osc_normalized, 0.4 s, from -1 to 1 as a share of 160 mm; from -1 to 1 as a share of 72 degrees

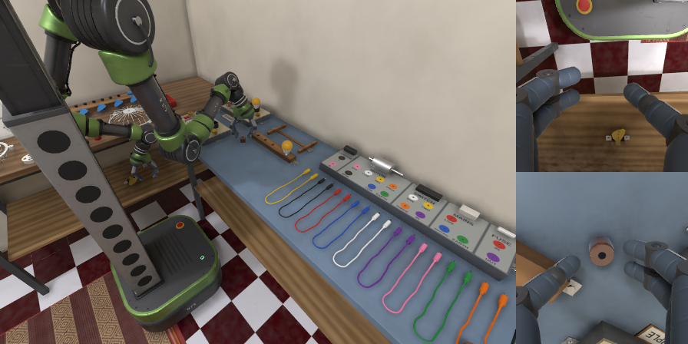R 508 -59 839, -5 5 -100, -71 70 8, 40, tips 0 -29 145, 12 28 146, -12 28 146. L 104 219 619, 0 0 -100, -99 12 0, 40, tips 0 29 145, 12 -28 147, -12 -28 146. Base. Camera -31 -824 1413, 48 59 -65, 77 -64 0

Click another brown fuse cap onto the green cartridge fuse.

[0.003, 0.000, -0.073, 0.000, 0.000, 0.000, 0.57, 0.000, 0.037, 0.000, 0.000, -0.021, 0.000, 0.000, -0.027, 0.000, 0.000, 0.000, 0.000, 0.000, 0.000, 0.000, 0.36, 0.000, 0.000, 0.000, 0.000, 0.000, 0.000, 0.000, 0.000, 0.000, 0.000, 0.000, 0.000]
